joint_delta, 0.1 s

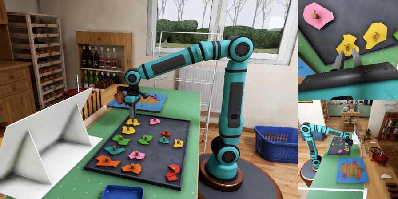R joints -9 -1 114 0 67 19, 611 82 62, 0 0 -100, 18 98 0, 24. Camera 349 1089 527, 16 -93 -33, -98 -18 4

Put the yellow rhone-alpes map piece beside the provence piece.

R501502505500493500500
